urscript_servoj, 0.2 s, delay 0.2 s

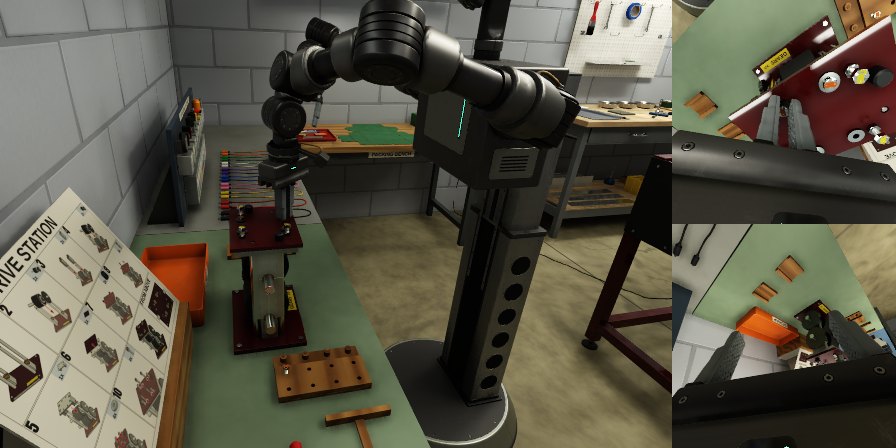R joints 119 70 -99 125 -70 19 95, 454 -333 1122, 25 40 -88, -85 53 0, 100. L joints 111 13 -117 90 -68 21 120, 560 127 1022, 0 0 -100, 73 68 0, 12. Torso joints 765. Camera 667 950 1394, -24 -87 -43, -97 24 4
servoj([2.0786, 1.2251, -1.7277, 2.1859, -1.2232, 0.3249, 1.6513]) # right
rq_move(24) # right
servoj([1.9435, 0.2214, -2.0420, 1.5753, -1.1830, 0.3598, 2.0888]) # left
rq_move(228) # left
set_torso([0.765])

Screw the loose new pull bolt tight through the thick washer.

servoj([2.0817, 1.2247, -1.7262, 2.1847, -1.2259, 0.3284, 1.6517]) # right
servoj([2.0236, 0.1745, -2.2055, 1.5790, -1.0159, 0.4409, 1.0968]) # left
rq_move(241) # left
set_torso([0.764])
